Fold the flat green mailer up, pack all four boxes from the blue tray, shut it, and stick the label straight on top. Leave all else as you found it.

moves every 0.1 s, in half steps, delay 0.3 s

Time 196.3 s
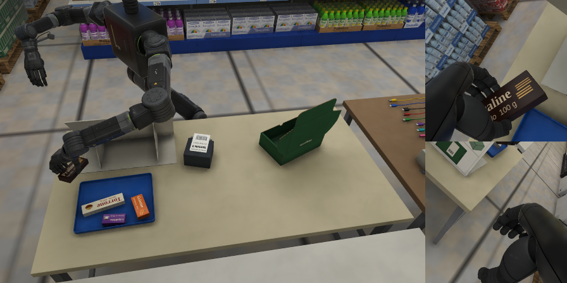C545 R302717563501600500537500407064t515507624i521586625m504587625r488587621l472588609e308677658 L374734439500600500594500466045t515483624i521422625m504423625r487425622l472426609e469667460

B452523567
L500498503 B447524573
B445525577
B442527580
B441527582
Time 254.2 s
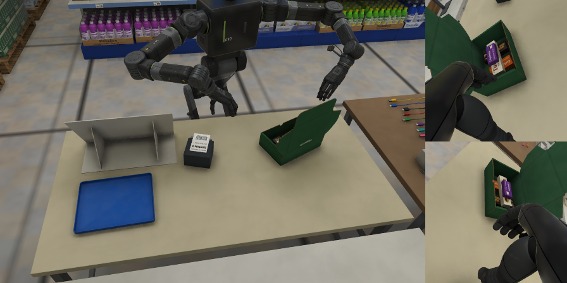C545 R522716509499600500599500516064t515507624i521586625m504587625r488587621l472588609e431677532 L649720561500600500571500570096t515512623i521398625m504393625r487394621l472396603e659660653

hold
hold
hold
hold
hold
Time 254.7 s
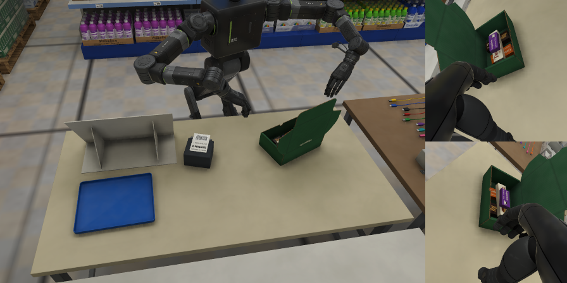C545 R529716509500600500598500520064t515507624i521586625m504587625r488587621l472588609e435677530 L653720565500600500569500573096t515512623i521398625m504393625r487394621l472396603e660660655

hold
hold
R518492493492488497500 L487488482492512494500t500499500i500499500m500502500r500502500l500501501
R537486484484476493500 L477480464484524487500t500493501i500505500m500507500r500508500l500506503
R547484478479470491500 L473478452480530486500t500488501i500509500m500512500r500513500l500509505
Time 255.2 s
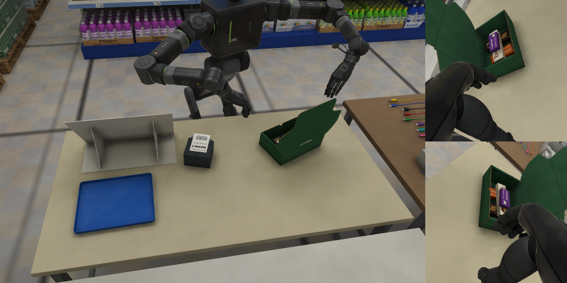C545 R529716509500600500598500520064t515507624i521586625m504587625r488587621l472588609e435678529 L654720565500600500569500573096t515512623i521398625m504393625r487394621l472396603e660660655

R544484478478470493500 L474480454480530486500t500485501i500511500m500512500r500512500
R544484478477470491500 L472480455479530484500t500488500i500510499m500512500r500511500l500506503
R543486479478470490500 L474478457479530484500t500494500i500502500m500502500r500505500l500505502
R543486479479470491500 L474478457479532484500t501479499i500510500m500507500r500504500l500505502
R541486478479470491500 L476480457479532484500t500498500i500502500m500504500l500502501
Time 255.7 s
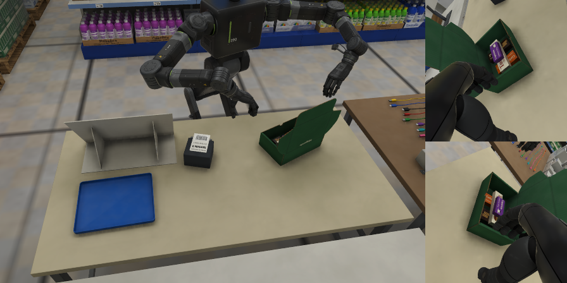C545 R539713503507599486591499541064t515507624i521586625m504587625r488587621l472588609e446681524 L649716554509598485583501556075t515498624i521409626m504407625r487408621l472405607e660661648

R540486476477470491500 L476482457480530486500t500489500i500507500l500501500e495496467
R540488476477470491500 L478482459480530486500t499509500i500497500
R540488476479470491500 L478482459479530484500l500499500
R539488478479470491500 L478484459479530484500l499496499
R537488476479472491500 L481484459480530486500t500503500
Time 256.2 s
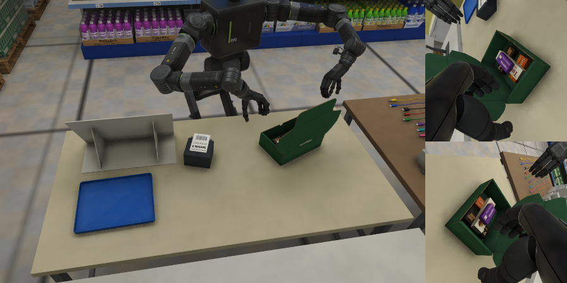C545 R551710497522593471577502564064t515507624i521586625m504587625r488587621l472588609e457683520 L644711542516592463595496531054t515485625i521417626m504414625r487413621l473412610e659660639

R539488475478472490500 L482484457480530486500l500499500
R540490473478470490500 L482484457479530484500l500501500
R538490473478470493500 L483484459480528486500
R536490472478470493500 L489490475489518491500
R535492473479472491500 L496496493496506495500
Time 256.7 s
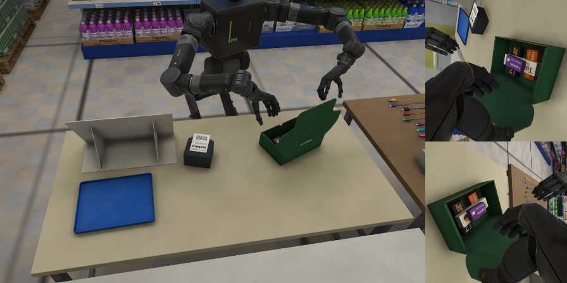C545 R563707490538584463557510581064t515507624i521586625m504587625r488587621l472588609e468684517 L639707529515581443599486505064t515493624i521414626m504414625r487413621l472410609e657662631

R523494483486482493500
hold
hold
hold
hold
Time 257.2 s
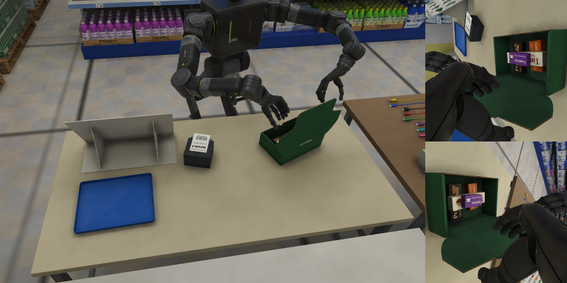C545 R572706483552575460539520590064t515507624i521586625m504587625r488587621l472588609e476683516 L637705524513576436598479496064t515493625i521414626m504414625r487413621l472411609e656663628

hold
R520528475500486500500 L512526471500514500500e484514456
R543556452500472500500 L524556442500528500500e463530413
R551570451500470500500 L521570435501528502500e452536407
R542560466500482500500 L511562448500518500500e456530427
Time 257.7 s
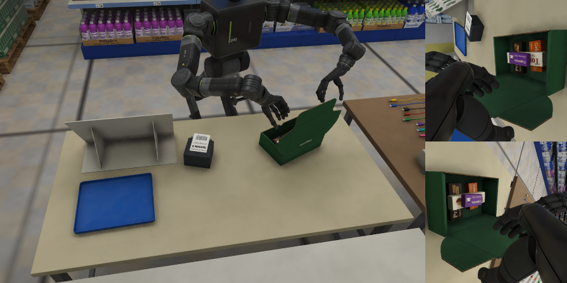C545 R573707482553575462537520591064t515507624i521586625m504587625r488587621l472588609e479683516 L638707523511575435598479493064t515493625i521414626m504414625r487413621l472411609e655663625

R522540489498502501500 L498540476499498498500
R505518509497522500500 L490520501499478498500
R492504518497534500500 L487502516499466498500
R490500522500538500500e450516503 L487500519499462498500
R494498521500538500500 L486498515500462500500
